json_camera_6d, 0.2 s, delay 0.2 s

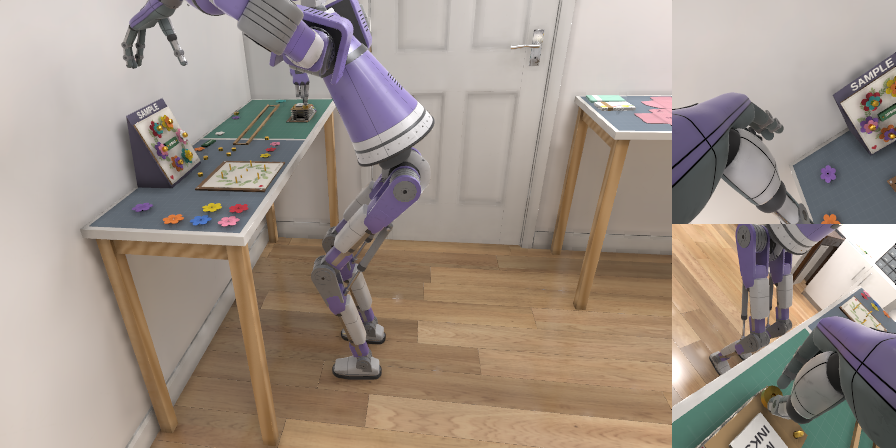R -127 -500 1901, 4 88 48, 21 46 -86, 4, tips 15 33 125, 16 60 125, 6 44 74, -10 40 66. L -410 -378 1084, 5 88 48, 98 4 -18, 96, tips 15 12 123, 21 -106 124, 4 -106 125, -13 -107 122. Base. Camera 1346, -5 -88 -48
{"right": {"position": [-0.127, -0.500, 1.901], "rotation": [0.977, -0.134, 0.164, 0.208, 0.461, -0.863], "gripper": 0.004, "thumb": [0.015, 0.033, 0.125], "index": [0.016, 0.060, 0.125], "middle": [0.006, 0.044, 0.074], "ring": [-0.010, 0.040, 0.066]}, "left": {"position": [-0.410, -0.378, 1.084], "rotation": [0.173, -0.478, 0.861, 0.984, 0.040, -0.176], "gripper": 0.096, "thumb": [0.015, 0.012, 0.123], "index": [0.021, -0.106, 0.124], "middle": [0.004, -0.106, 0.125], "ring": [-0.013, -0.107, 0.122]}, "base": [0.000, 0.000, 0.000]}

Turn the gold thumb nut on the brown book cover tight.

{"right": {"position": [-0.126, -0.501, 1.901], "rotation": [0.469, -0.447, 0.762, 0.882, 0.188, -0.432], "gripper": 0.004, "thumb": [0.015, 0.034, 0.125], "index": [0.015, 0.060, 0.125], "middle": [0.006, 0.044, 0.074], "ring": [-0.010, 0.040, 0.066]}, "left": {"position": [-0.410, -0.378, 1.084], "rotation": [0.173, -0.479, 0.861, 0.984, 0.040, -0.176], "gripper": 0.096, "thumb": [0.015, 0.012, 0.123], "index": [0.021, -0.106, 0.124], "middle": [0.004, -0.106, 0.125], "ring": [-0.013, -0.107, 0.122]}, "base": [0.000, 0.000, 0.000]}
